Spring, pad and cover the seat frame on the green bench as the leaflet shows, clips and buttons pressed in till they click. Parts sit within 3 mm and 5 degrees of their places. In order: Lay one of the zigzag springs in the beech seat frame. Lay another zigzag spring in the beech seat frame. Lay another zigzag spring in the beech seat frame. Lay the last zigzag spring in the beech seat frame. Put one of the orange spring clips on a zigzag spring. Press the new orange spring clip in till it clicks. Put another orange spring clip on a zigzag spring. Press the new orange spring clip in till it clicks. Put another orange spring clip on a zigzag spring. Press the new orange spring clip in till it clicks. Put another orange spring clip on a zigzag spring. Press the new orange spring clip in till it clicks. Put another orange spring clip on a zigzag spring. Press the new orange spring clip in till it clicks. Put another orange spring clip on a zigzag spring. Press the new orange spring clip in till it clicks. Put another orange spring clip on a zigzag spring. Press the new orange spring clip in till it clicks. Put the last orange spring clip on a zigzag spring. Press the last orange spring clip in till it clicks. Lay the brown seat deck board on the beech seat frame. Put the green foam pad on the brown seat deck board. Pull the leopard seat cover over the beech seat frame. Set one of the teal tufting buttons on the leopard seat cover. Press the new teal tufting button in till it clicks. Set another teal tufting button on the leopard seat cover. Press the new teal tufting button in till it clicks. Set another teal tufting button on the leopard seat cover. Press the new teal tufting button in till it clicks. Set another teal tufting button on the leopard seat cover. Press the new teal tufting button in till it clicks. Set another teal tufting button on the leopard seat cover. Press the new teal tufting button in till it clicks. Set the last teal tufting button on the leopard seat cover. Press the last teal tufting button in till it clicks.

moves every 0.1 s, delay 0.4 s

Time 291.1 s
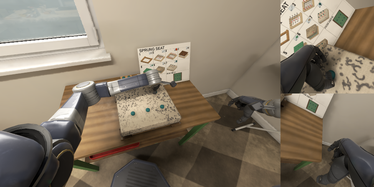C549 R619610313499600500515500599054t515500624i515594625m506544575r490541566l479539559e623581213 L530629370501600504469504405018t517476606i517429608m506456574r490460566l479461560e444585325 E511550

L496506492
L498510496
L499513498
L499508499
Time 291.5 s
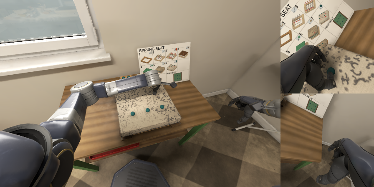C549 R619610313499600500515500599054t515500624i515594625m506544575r490541566l479539559e623581212 L529627366501600505469505405020t519478609i517429608m506456574r490460566l479461560e442585324 E511550

hold
L499500499
hold
hold
